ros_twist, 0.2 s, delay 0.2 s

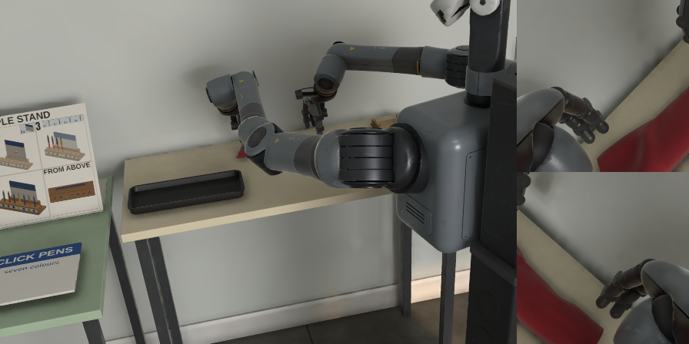R 732 9 857, 0 0 -100, 99 -13 0, 62, tips 17 7 123, 27 86 125, 6 86 124, -13 40 67. L 794 200 857, -1 -8 -100, -87 49 -3, 72, tips 17 -3 123, 28 -90 125, 6 -91 125, -13 -40 67. Base. Camera -762 717 1622, 83 -29 -48, -38 -92 -11

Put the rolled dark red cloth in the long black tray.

right_twist: {linear: {x: 0.000, y: 0.000, z: -0.003}, angular: {x: 0.00, y: 0.00, z: 0.00}}
right_gripper: {position: 0.062}
right_thumb: {thumb_x: 0.000, thumb_y: 0.000, thumb_z: 0.000}
right_index: {index_x: 0.000, index_y: 0.000, index_z: 0.000}
right_middle: {middle_x: 0.000, middle_y: 0.000, middle_z: 0.000}
right_ring: {ring_x: 0.000, ring_y: 0.000, ring_z: 0.000}
left_twist: {linear: {x: 0.003, y: 0.006, z: -0.001}, angular: {x: 0.02, y: -0.01, z: -0.01}}
left_gripper: {position: 0.072}
left_thumb: {thumb_x: 0.000, thumb_y: 0.000, thumb_z: 0.000}
left_index: {index_x: 0.000, index_y: 0.000, index_z: 0.000}
left_middle: {middle_x: 0.000, middle_y: 0.000, middle_z: 0.000}
left_ring: {ring_x: 0.000, ring_y: 0.000, ring_z: 0.000}
cmd_vel: {linear: {x: 0.000, y: 0.000}, angular: {z: 0.00}}
